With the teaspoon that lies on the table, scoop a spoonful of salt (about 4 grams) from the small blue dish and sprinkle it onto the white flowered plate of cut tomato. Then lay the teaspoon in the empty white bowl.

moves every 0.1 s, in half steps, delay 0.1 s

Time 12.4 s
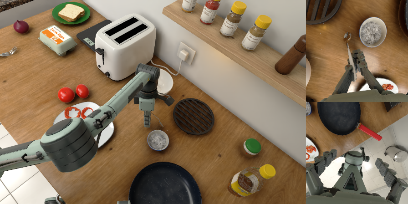C555 R502630248500600500504500400116e462585175 L519688353513598486491488401000e473603290

L494508516522500486500
L489506509515500484500
L483504506506500484500
L475502503501500484500
L471502504500500485500
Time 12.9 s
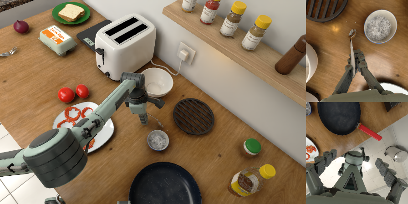C555 R502630249500600500504500400116e462585175 L515690355528596498490500400000e469598284

L468502502498500486500
L464502503497500488500
L460500505498500490500
L460500503498500492500e476472515
L460500503500500491500
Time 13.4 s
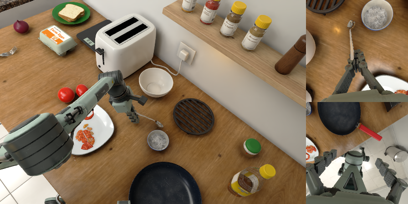C555 R502630249500600500504500400116e462585175 L505690356539592496490500400000e463590288

L460500503500500491500
L462498504498500490500
L467494504498500490500
L473486504499500489500
L483478501500500491528
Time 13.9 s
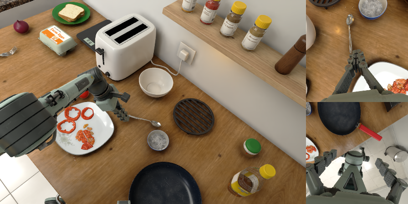C555 R502630249500600500504500400116e462585175 L495688357549587495490500400000e456584293

L491478500499500494500
L498484501498500496500
L500492500499500498500
hold
hold
